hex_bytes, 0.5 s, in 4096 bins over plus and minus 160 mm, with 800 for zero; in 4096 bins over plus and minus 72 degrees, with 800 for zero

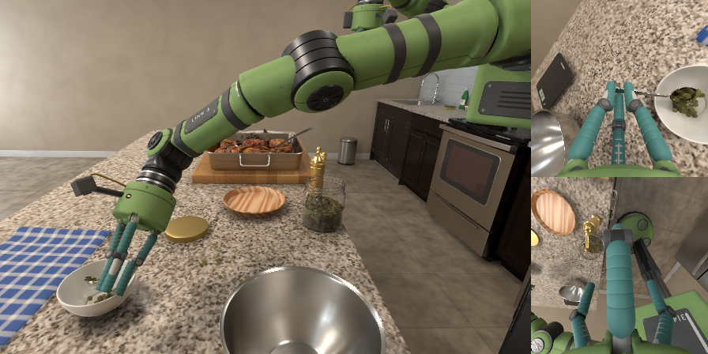R 267 -1 847, 0 100 0, 70 0 72, 102. L -214 290 325, -21 64 -74, -94 9 34, 15. Camera 403, 0 36 93, 100 -1 0

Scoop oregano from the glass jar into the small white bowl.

8008008008008008000008E68E97A0653AE99E8FFE
